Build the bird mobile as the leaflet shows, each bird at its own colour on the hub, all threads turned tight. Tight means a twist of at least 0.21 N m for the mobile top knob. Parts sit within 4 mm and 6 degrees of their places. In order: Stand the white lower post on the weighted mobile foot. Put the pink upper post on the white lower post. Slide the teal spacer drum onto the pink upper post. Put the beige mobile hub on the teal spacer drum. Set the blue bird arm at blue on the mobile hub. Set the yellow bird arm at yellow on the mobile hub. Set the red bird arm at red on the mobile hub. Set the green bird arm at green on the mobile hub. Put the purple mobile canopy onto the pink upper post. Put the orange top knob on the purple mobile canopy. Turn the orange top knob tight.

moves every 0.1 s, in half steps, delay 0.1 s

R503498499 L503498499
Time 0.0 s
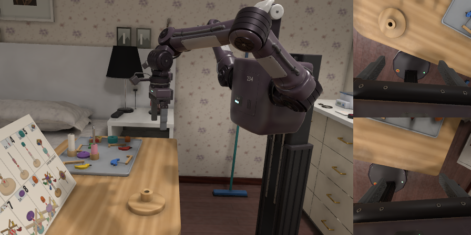C515 R483566588500600500469500595110e546483629 L484570485500600500469500595110e545491441

R503494499 L503494499
R503484499e495486497 L503486499e496488503
R503470499e495470497 L504472497e497474501
R504460497e495460497 L504460497e497462501
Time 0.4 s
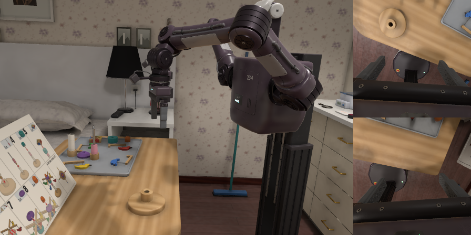C515 R483564588500600500469500595110e546482629 L484567485500600500469500595110e545489442

R505450498e497456496 L505450498e498458504
R503446499e498454495 L503448499e499456506
R503452499e496456496 L503454499e497460505
R503460499e495458497 L503460499e496462503
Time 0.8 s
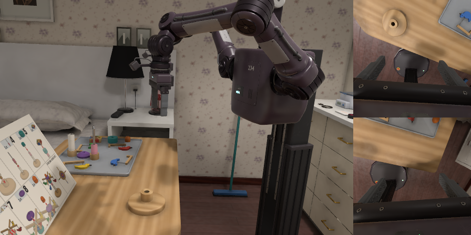C515 R483553588500600500470500595110e547472629 L484557485500600500469500595110e545480442

R503460499e495458497 L503460499e496462503
R503460499e495458497 L503460499e496460503
R504456497e495458497 L503458499e498460504
R504458497e495458497 L504458497e498460504
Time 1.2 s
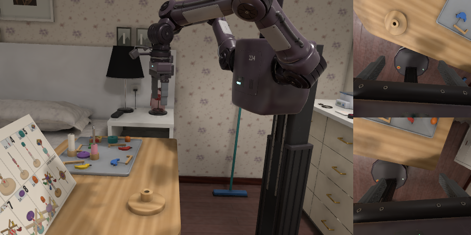C515 R483545588500600500469500595110e547463629 L484548485500600500469500595110e545471442

R503458499e495458497 L504460497e496462503
R504460500e495458497 L503460499e496462503
R503458499e495458497 L504458500e496460503
R503462499e492460498 L504464500e497462501
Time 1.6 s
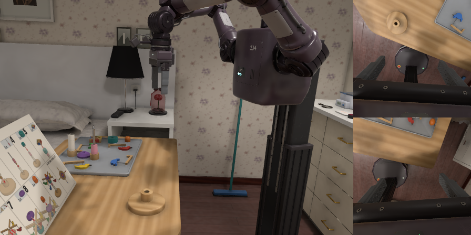C515 R483536588500600500469500595110e547454629 L484539485500600500469500595110e545462442

R504474497e491466500 L504474497e494470499
R504488497 Le495486502
R503496499
hold
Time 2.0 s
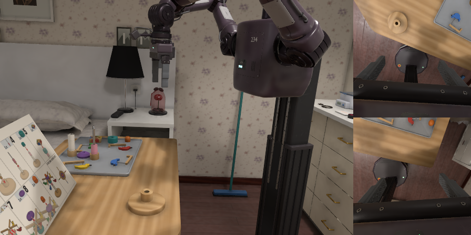C515 R483531588500600500469500595110e546447629 L484535485500600500469500595110e545456441

hold
hold
hold
R503498499
R498498504497504501500 L503498499
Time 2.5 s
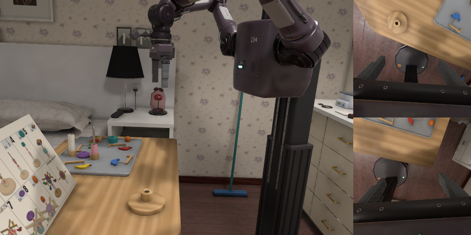C515 R483531588500600500469500595110e546448629 L484535485500600500469500595110e545456441

R493496510495508502500
R489496517492510503500
R486498524489514504500
R480498530488518505500
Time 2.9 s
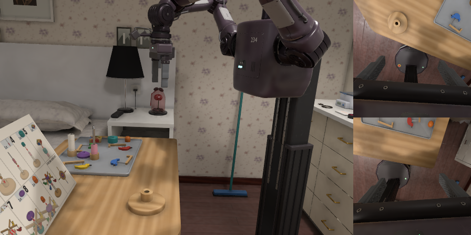C515 R481531591499600496474504597110e547450632 L484535485500600500469500595110e545456442

R478502536486522506500
R475506541482524504500
R474512547480526504500
R473520554480528504500
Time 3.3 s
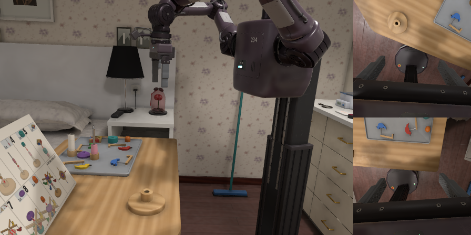C515 R475532599494599485490515598110e550457638 L484535485500600500469500595110e545456442

R474528556479528501500
R475540555479528501500e499554529
R478552554479530498500e494564530
R480564548479528496500e488570528
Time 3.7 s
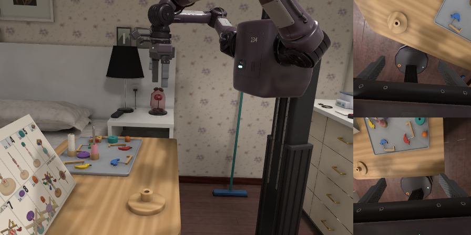C515 R469539611489595471510531595110e552467645 L484535485500600500469500595110e545456441

R483576543480526495500e480574521
R485586535482524491500e476576517
R486594524485522490500e469570509
R488600514488520487500e461570503
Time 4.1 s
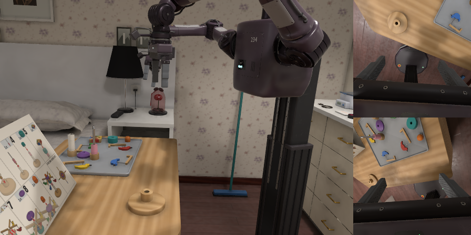C515 R464553620487590459528543586110e549483650 L484535485500600500469500595110e545456441

R490602506491516487500e454570497
R490600497496512487500e449564490
R490596493498508486500
R489590490503506486500
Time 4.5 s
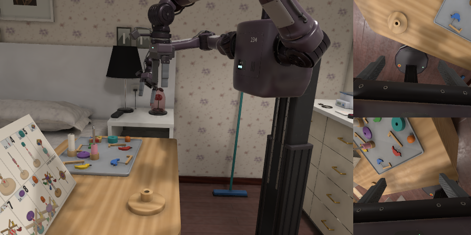C515 R460578623491588453546546576110e540497650 L484535485500600500469500595110e545456441

R489584490508502488500e443544476
R486570493512500490500e441528470
R479554498515498492500e435518465
R479548505518498491500e437514460
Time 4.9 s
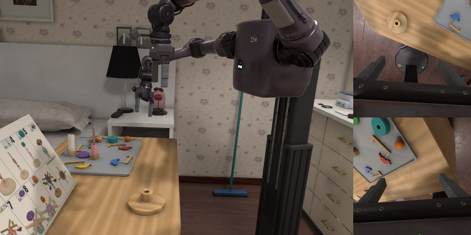C515 R457597621499590457551538577110e528506644 L484535485500600500469500595110e545456441

R477536511521496495500e441506461
R473520518521496497500e449502463
R468508524522496500500e452498462
R466498528524496501500e453492461
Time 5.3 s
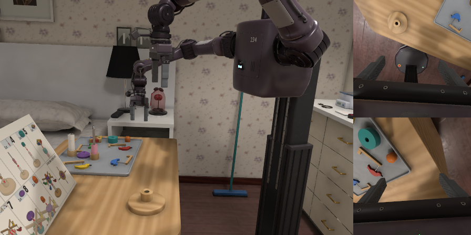C515 R452605623504595468551525582110e517507637 L484535485500600500469500595110e545456441

R466488528523496503500e457488465
R466482528521496504500e463490466
R468478529521496504500e468492466
R471476526518498505500e471490472
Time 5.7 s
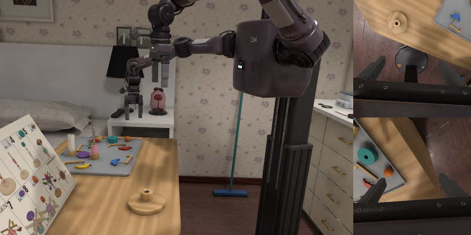C515 R442604630503599487548510587110e509505630 L484535485500600500469500595110e545456441

R478478521514498503500e476488472
R483480516512498504500
R488482510510498503500
R497490505
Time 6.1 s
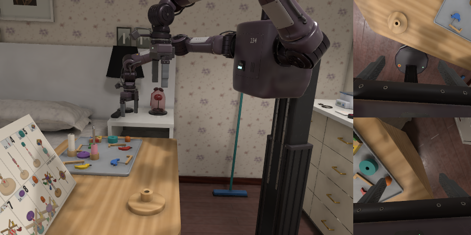C515 R436600635501600498546502589110e505502626 L484535485500600500469500595110e545456441

R502496501
hold
hold
hold
hold
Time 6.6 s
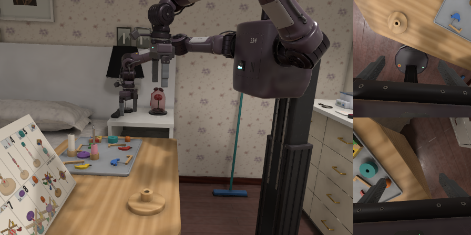C515 R435599636500600500545500589110e505502625 L484535485500600500469500595110e545456441

R506496496
R509494496
hold
hold
hold
